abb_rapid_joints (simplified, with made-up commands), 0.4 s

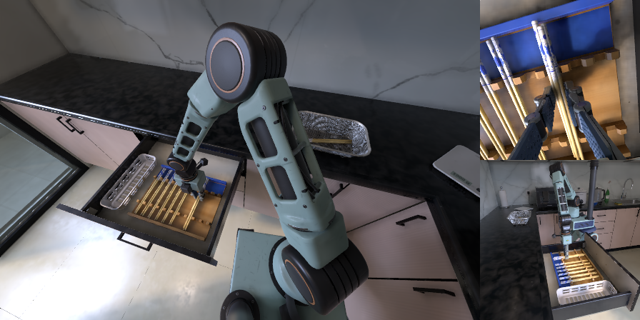R joints -36 43 26 115 -34 30 94, 253 369 669, -3 0 -100, -14 -99 0, 18. Torso joints 223. Base. Camera -8 145 1349, 58 8 -81, 14 -99 0
MoveAbsJ [-36.1,43.2,26.1,115.3,-33.9,29.8,94.5], v10, fine, tool0;
g_MoveTo 18.1;
Set_torso [222.6];
Set_base [0.0,0.0,0.0];

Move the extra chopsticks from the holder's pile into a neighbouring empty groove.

MoveAbsJ [-37.7,42.2,25.2,115.7,-34.3,29.7,96.3], v20, fine, tool0;
g_MoveTo 22.1;
Set_base [-0.1,-0.1,0.0];
